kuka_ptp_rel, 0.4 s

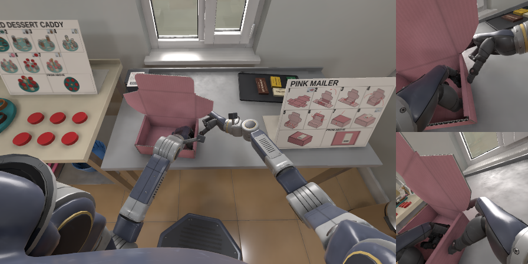R joints 15 36 -56 51 108 -42 -17, 531 100 819, -32 85 -42, 93 36 1, 96, tips 14 -13 123, 24 104 125, 6 106 126, -10 41 66, -21 39 59. L joints -6 -5 -7 104 -8 -55 39, 462 106 787, 15 -31 -94, -95 -29 -6, 27, tips 13 -26 123, 23 -68 125, 6 -70 125, -10 -40 66, -22 -39 59. Torso joints 581. Base. Head 10 57. Camera 102 13 1429, 54 10 -83, 18 -98 0

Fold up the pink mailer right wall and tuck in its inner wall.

R: PTP_REL {A1 -0.59, A2 1.11, A3 0.43, A4 -1.54, A5 0.79, A6 -2.04, A7 -0.66}
R: GRIP(86.1)
R: SET_thumb({thumb_x 1.0, thumb_y 0.0, thumb_z 0.3})
L: PTP_REL {A1 0.45, A2 -0.65, A3 0.66, A4 -0.40, A5 0.84, A6 1.18, A7 -1.20}
L: GRIP(32.1)
L: SET_thumb({thumb_x 2.4, thumb_y 1.9, thumb_z 0.6})
L: SET_index({index_x 0.3, index_y -1.1, index_z -0.2})
